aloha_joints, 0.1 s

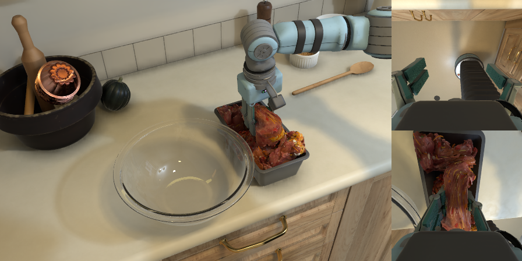R joints 7 73 75 63 -97 75, 274 -605 1005, -13 -12 -99, -99 1 13, 36. L joints 67 0 46 0 -112 0, 552 212 1059, 0 0 -100, 0 -100 0, 120. Torso joints 446. Camera 642 3 1600, -24 -71 -66, -93 37 -6
[1.164, 0.000, 0.797, 0.000, -1.961, 0.000, 1.00, 0.119, 1.273, 1.305, 1.106, -1.702, 1.304, 0.30, 0.446]

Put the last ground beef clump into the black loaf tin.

[1.169, -0.005, 0.786, -0.004, -1.956, 0.002, 1.00, 0.111, 1.238, 1.278, 1.075, -1.661, 1.282, 0.23, 0.446]
